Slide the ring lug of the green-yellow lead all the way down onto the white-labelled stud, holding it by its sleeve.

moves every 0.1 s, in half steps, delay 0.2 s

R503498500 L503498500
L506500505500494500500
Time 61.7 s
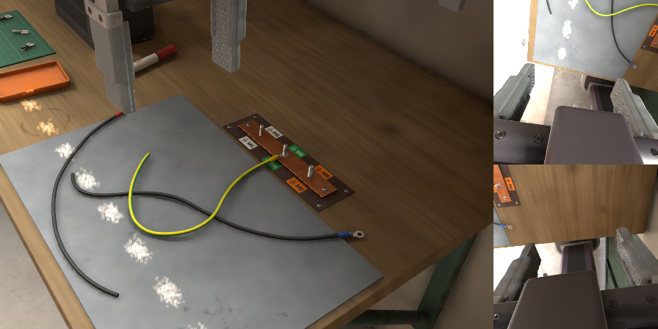C540 R574567411501600500576500565094e607452390 L488561346500600500575500566094e526449327

L511504515500482500500
L518514531500472500500
L528522548501466498495
L534530561503460500500
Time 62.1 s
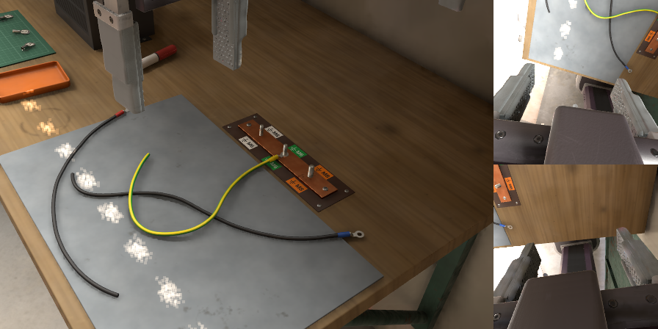C540 R574567411501600500576500565094e607452390 L489562349500600500569500572094e526449328

L539538574503456500492
L543544579503452500500
L541548581503448500490
L541552578504446501500
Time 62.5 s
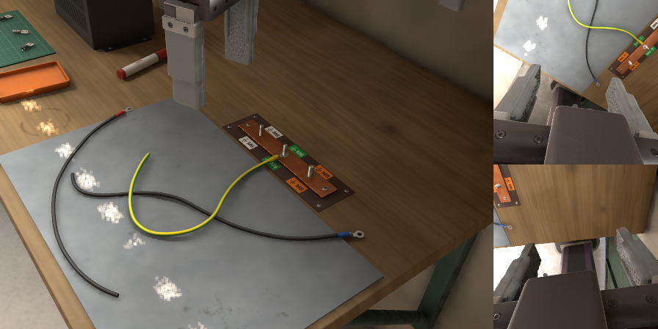C540 R574567411501600500576499565094e607452390 L496570363501600501543499590081e528455337

L539556577504444501489
L538560572506444500500
L538566570506446500491
L533570566504448501500
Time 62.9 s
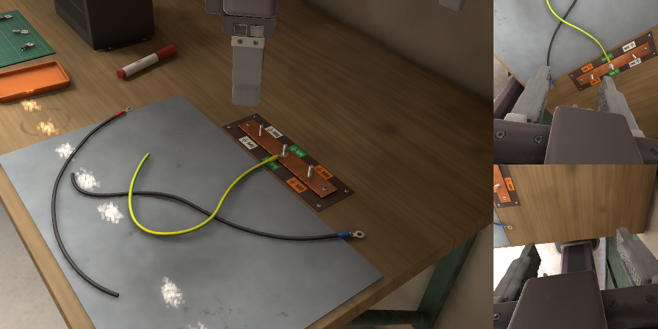C540 R574567411501600500576500565094e607452390 L503581379500600502507498600060e530465350

L530576560506448502493
L525576551506452502500
L521574540504458501500
L516566530504462501500
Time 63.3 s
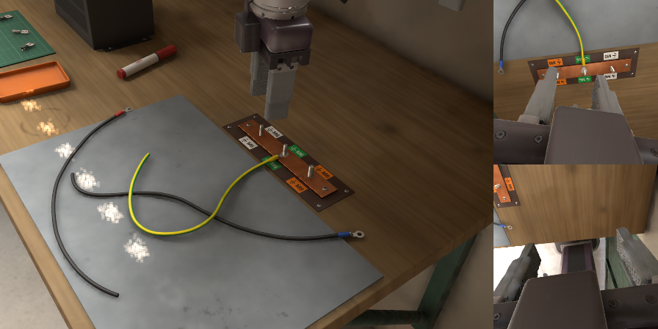C540 R574567411501600500576500565094e607452390 L511599395498600504462495592044e534481361

L511554520503468503500
L506540511503478503500
L503526505503488503500
L503512503
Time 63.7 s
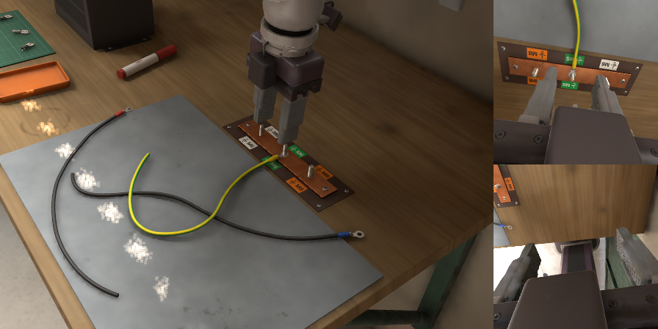C540 R574567411501600500576500565094e607452389 L514612401496600504441494580044e537496366

L502502501
hold
hold
hold
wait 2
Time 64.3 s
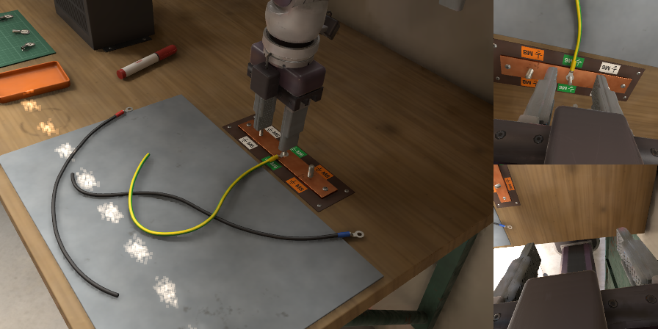C540 R574567411501600500576500565094e607452390 L514616402495600505437493577044e537500367

hold
L497504495500502500500
L494512492501504498488
L494520492501504498500
L495526493500504500475
L497526495500504500500
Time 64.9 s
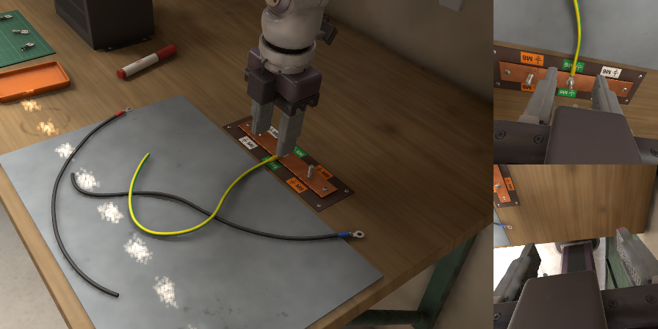C540 R574567411501600500576500565094e607452390 L514618401496600505438493578044e536501366

L500522497500504500471
L501518498
L503516497
L501512498
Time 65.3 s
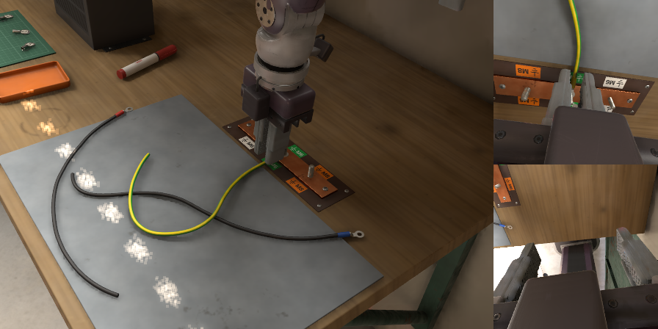C540 R574567411501600500576500565094e607452390 L513623400496600505440494580015e536507366

L501508498
hold
hold
L501498498500500500485
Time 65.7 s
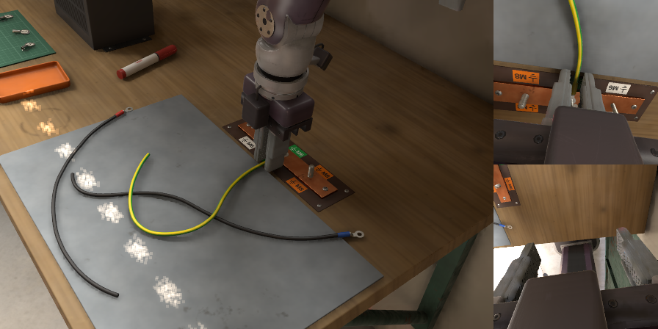C540 R574567411501600500576500565094e607452390 L513627400496600505440494580015e536511365

hold
hold
hold
hold
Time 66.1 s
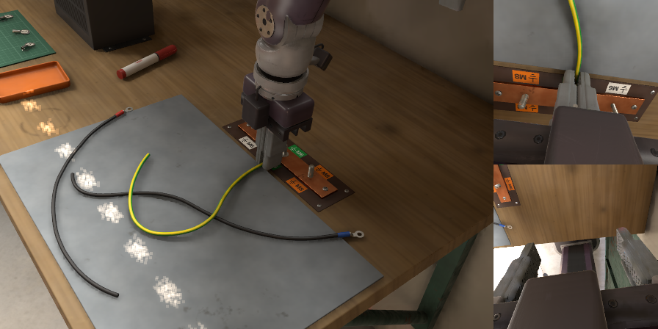C540 R574567411501600500576500565094e607452390 L513627400496600505440494580006e536511365

hold
L501492498
L501488498
L503482500
L501478498
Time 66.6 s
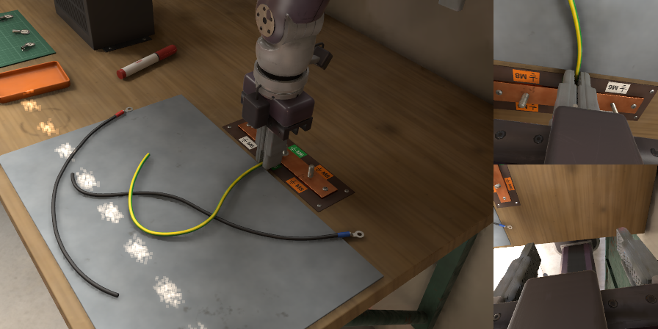C540 R574567411501600500576500565094e607452390 L513626400496600505440493580006e536510365

L501476498
L501474498
L501476498
L500480500
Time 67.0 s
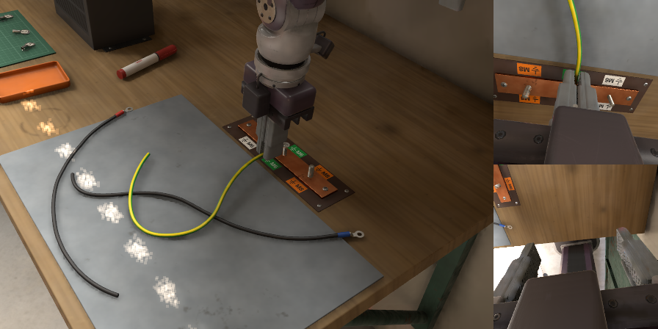C540 R574567411501600500576500565094e607452390 L513622400496600505440493580006e536506366

L496486507497498503500
L491492516495498509500
L482496530492498512500
L476498540491496513500
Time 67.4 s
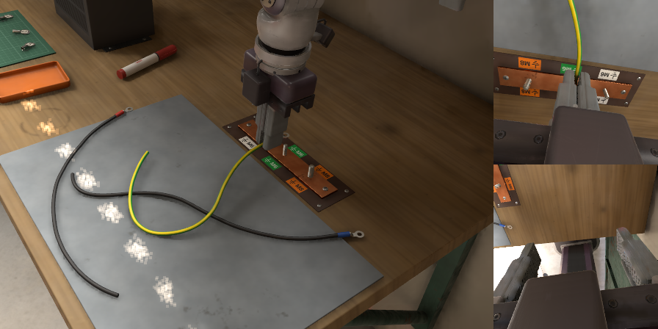C540 R574567411501600500576500565094e607452390 L512618401495600504440494580006e536503366

L476500537491496516500
L478500531491496516500
L484500521493496515500
L491502511494498510500
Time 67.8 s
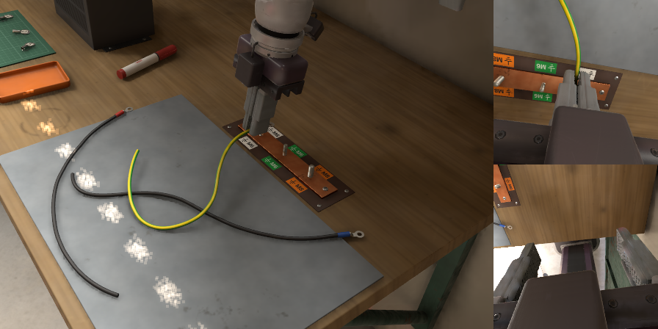C540 R574567411501600500576500565094e607452390 L507618408486599497439494579006e539510369

L498500506498500506500
hold
L501498498
hold
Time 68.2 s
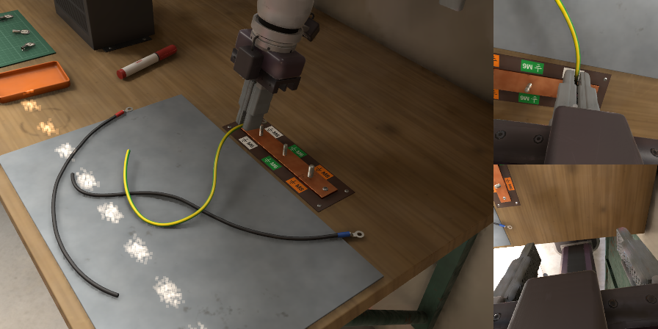C540 R574567411501600500576500565094e607452389 L505619412479597492438493578006e542518370

hold
L501502498504500495500
L503504497507500492500
L501504496505500494500
L500504497
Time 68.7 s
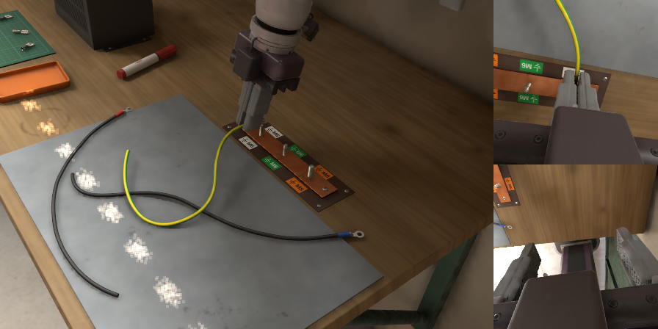C540 R574567411501600500576500565094e607452390 L505619412481598494438492578006e542518369

hold
L500500497
L498500496
hold
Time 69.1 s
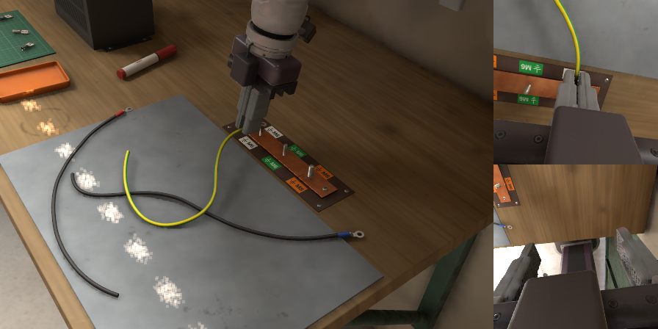C540 R574567411501600500576500565094e607452390 L505620412483598496437492578006e541518369

L501500496
L500500494
L500500497
L500500497
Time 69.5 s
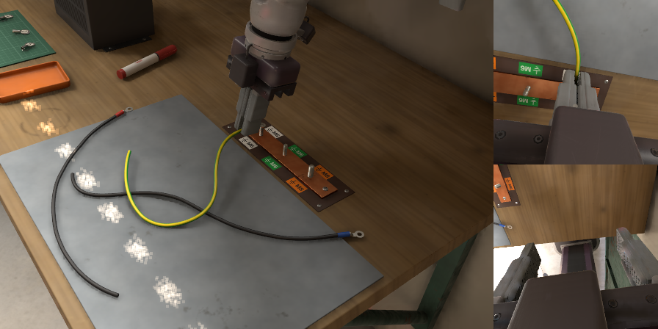C540 R574567411501600500576500565094e607452390 L504621411483598496437492578006e540518368

L501502498
hold
L501500498
L501498498
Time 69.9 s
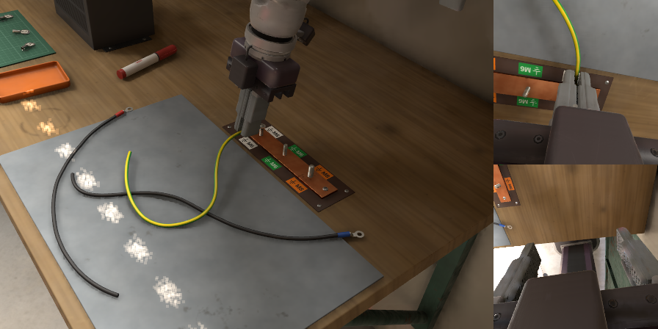C540 R574567411501600500576500565094e607452390 L504622411483598496437493578006e540519368

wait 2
L501500498
L500504497501500498500
L501508496
L501510496
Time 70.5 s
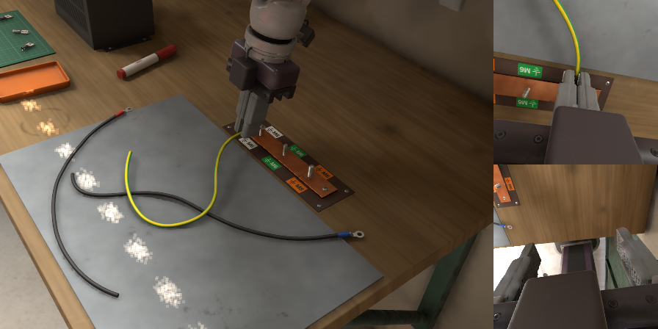C540 R574567411501600500576500565094e607452390 L504622411483598496437492578006e540520368

L503510497500500500500
L501508498
L501508498
L501504498
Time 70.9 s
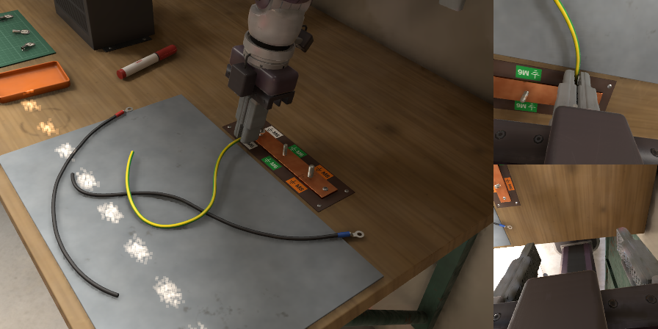C540 R574567411501600500576500565094e607452390 L504624411484599496437493578006e540523367

L503502497
L501500498
hold
hold
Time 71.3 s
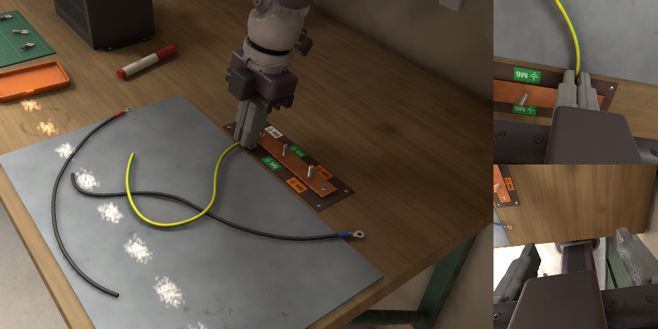C540 R574567411501600500576500565094e607452390 L504626411484599496437493578006e541525367

L503498497500500500510
hold
hold
hold
